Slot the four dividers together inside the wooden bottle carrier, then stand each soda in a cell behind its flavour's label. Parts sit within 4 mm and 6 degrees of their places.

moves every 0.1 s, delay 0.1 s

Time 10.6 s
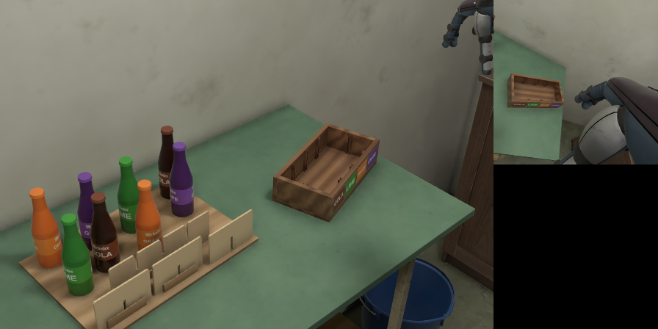C535 R584607480500600500470500595081t513489603i520589604m505590605r491533556l482532550e657580446

R499478499e500478500
R499479499e500478501
R499479500e500478500
R499479500e500478500
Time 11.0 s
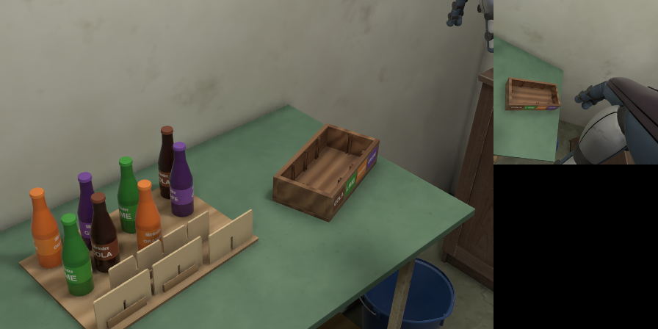C535 R584598480500600500470500595081t513489603i520589604m505590605r491533556l482532550e657571446

R499477499e500478499
R499478499e500478501
R499479500e501478501
R500483500e502478501
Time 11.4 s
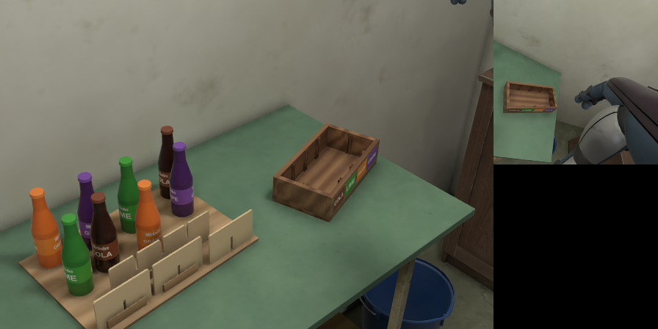C535 R584589480500600500470500595081t513489603i520589604m505590605r491533556l482532550e657562446

R500487500e502481500
R499491499e501488500
hold
hold
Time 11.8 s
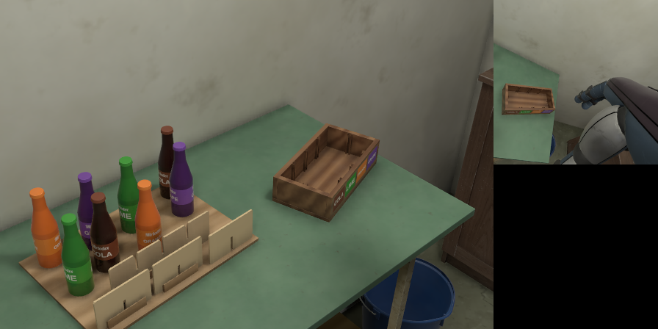C535 R584585480500600500470500595081t513489603i520589604m505590605r491533556l482532550e657556446

hold
hold
B500500501
B503501507
B507503519
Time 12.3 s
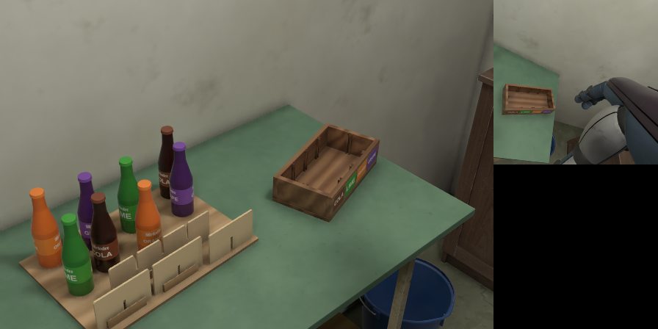C535 R584585479500600500469500595081t513489603i520589604m505590605r491533556l482532550e657556447

B511504531
B514506543
B518508553
B521509562
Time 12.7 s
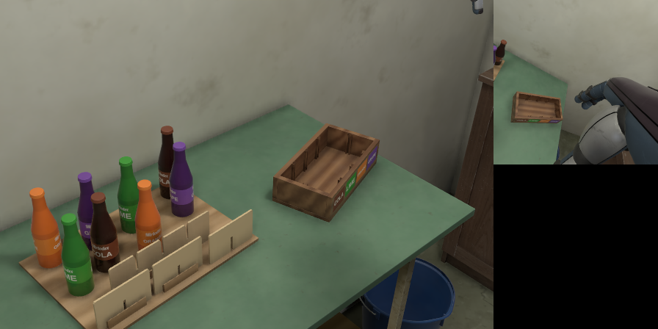C535 R570585478500600500458500591081t513489603i520589604m505590605r491533556l482532550e646556454

B524510568
B525511573
B526511576
B526511577
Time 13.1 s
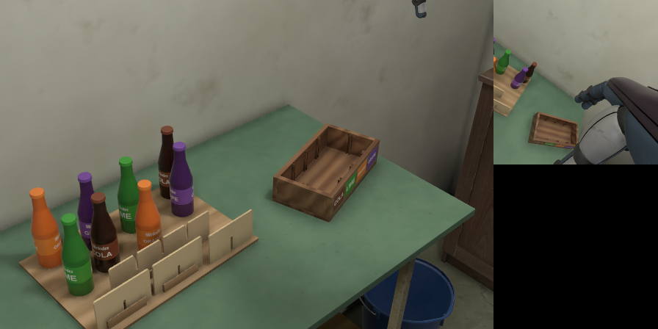C535 R545585471500600500439500579081t513489603i520589604m505590605r491533556l482532550e625556464

B525511575
B524511571
B522510565
B519509557
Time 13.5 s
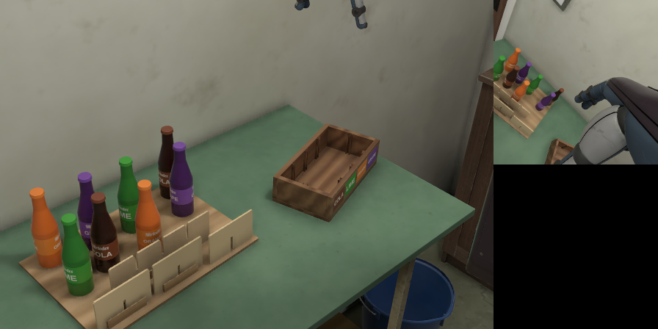C535 R523585459500600500424500565081t513489603i520589604m505590605r491533556l482532550e603556469

B516507548
B513505538
B509503525
B505502513
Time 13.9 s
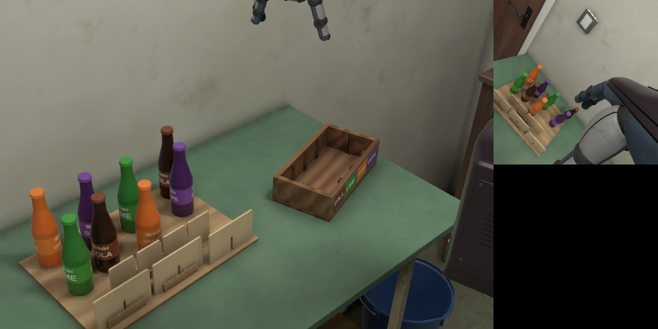C535 R512585450500600500417500555081t513489603i520589604m505590605r491533556l482532550e590556470

hold
hold
hold
hold
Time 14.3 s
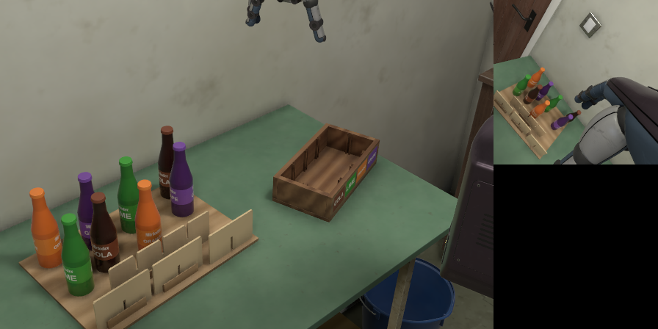C535 R512585449500600500416500554081t513489603i520589604m505590605r491533556l482532550e589556470

hold
hold
hold
R499502499t500501500i500499500m500499500
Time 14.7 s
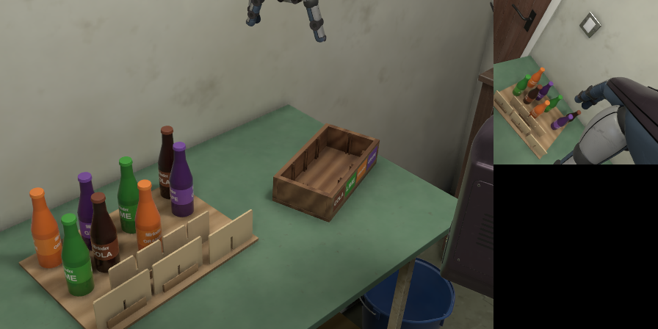C535 R512585449500600500416500554081t513489603i520589604m505590605r491533556l482532550e589556470

R495510502t500512501i500485501m500488500
R490521505500501500500
R483534508501502501500t500514501i500487500m500488500
R478543510501502501500t500512500i500489500m500488500
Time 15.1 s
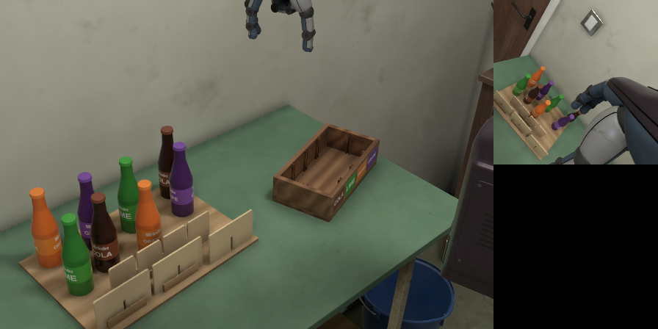C535 R508593451499600500417499556062t513501604i520574605m505578605r491533556l482532550e587557472

R475548511501502501500t500513500i500488500m500488500
R475550511501503501500t500513500i500488500m500488500e474512511
R475550511501503501500t500512500i500488500m500488500e470517515
R476550511500503501500t500510500i500495500m500488500e467521517
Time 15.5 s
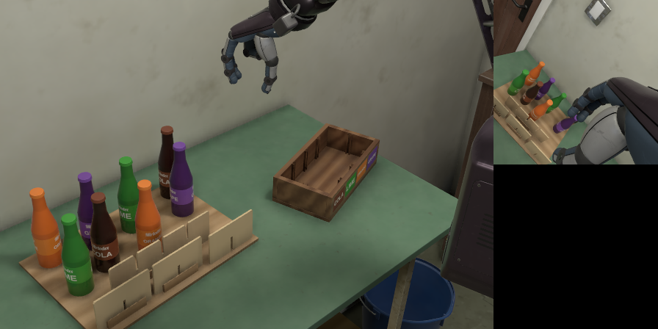C535 R498613456498600502419498559033t513516605i520560605m505563605r491533556l482532550e577562476

R476549511500503501500t500509500i500495500m500495500e468522514
R476550511501503501500t500503500i500496500m500494500e469523509
R476550511501503501500t500499500i500499500m500499500e468526509
R476549511501503501500t501508497i499495498m500493498r500501498l501501499e467532513
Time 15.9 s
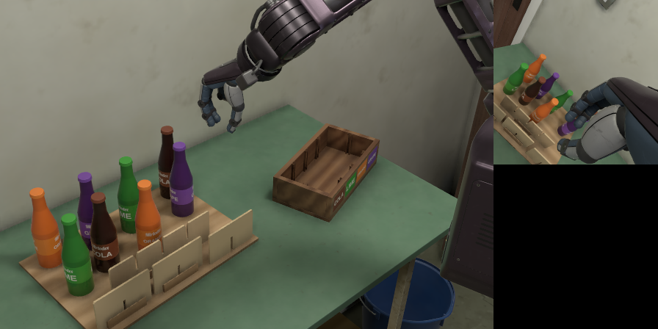C535 R488633461498600502421497562020t513523605i520555605m505555606r491533556l482532550e563572481

R476549511501503502500t500501500i500499500m500499500r500501499e466539517
R476550512501503502500t501510498i500495499m500495498r500501499e467546519
R476549511501503502500t501515495i499492498m500493497r500500497l500500498e469551518
R476549511501503501500t500498500i500501500m500501500r500500501l500499501e472556516
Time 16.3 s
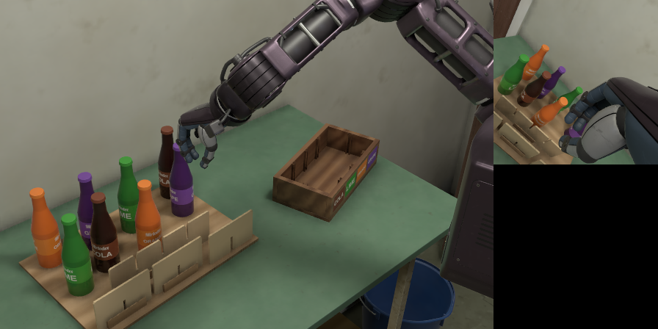C535 R478654466496600503424495565005t514532603i519550604m505550603r491534554l482533549e550590488

R476550511501503501500t499493502m500504502e475559513
R476549511501502502500r500500502l500500501e479560509
R476549511501502502500e482562504
R476549511501503502500e486561498
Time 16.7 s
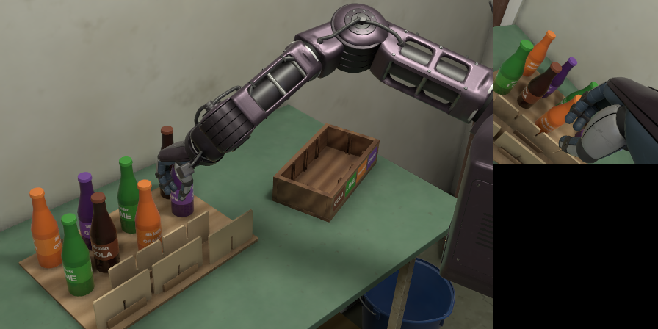C535 R467674471495600504427493568015t513526604i520553605m505554605r492534556l482533550e541615492

R477548511
R478545510501502501500
R483537508
R487527505501501501500e500544490
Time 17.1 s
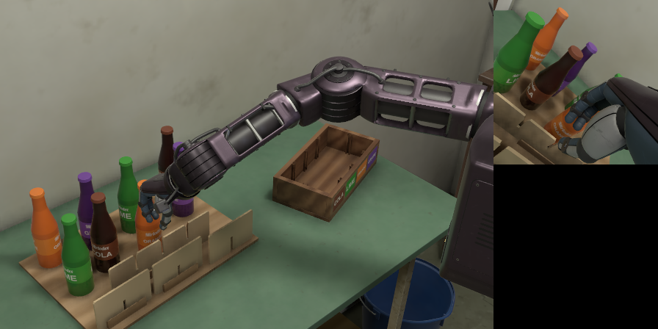C535 R458694476495600506429492570016t513525605i520554605m505554605r492534556l482533550e537633486

R493514503
hold
hold
hold
